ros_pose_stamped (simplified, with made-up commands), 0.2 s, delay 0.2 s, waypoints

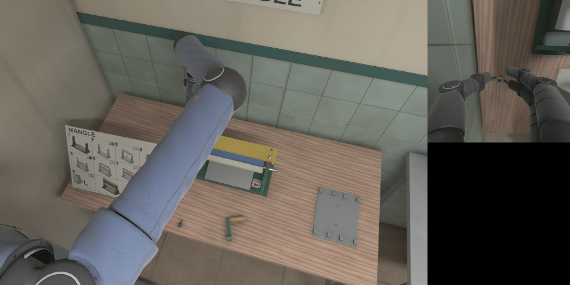R 954 -87 939, 1 0 -100, -100 -3 -1, 31, tips 0 -27 176, 15 23 176, -15 31 178. Base. Camera 104 -502 2125, 49 20 -85, 34 -94 -2
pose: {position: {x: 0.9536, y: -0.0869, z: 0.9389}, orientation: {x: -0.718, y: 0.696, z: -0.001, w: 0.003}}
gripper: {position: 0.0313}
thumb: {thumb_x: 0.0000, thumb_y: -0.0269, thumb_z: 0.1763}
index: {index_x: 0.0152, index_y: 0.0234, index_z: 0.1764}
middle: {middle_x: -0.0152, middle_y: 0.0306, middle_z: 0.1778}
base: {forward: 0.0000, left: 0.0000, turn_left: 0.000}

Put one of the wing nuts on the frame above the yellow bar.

pose: {position: {x: 0.9273, y: -0.0957, z: 1.0223}, orientation: {x: -0.874, y: 0.486, z: 0.004, w: 0.000}}
gripper: {position: 0.0166}
thumb: {thumb_x: 0.0000, thumb_y: -0.0209, thumb_z: 0.1739}
index: {index_x: 0.0152, index_y: 0.0230, index_z: 0.1763}
middle: {middle_x: -0.0152, middle_y: 0.0232, middle_z: 0.1758}
base: {forward: -0.0001, left: 0.0000, turn_left: 0.000}
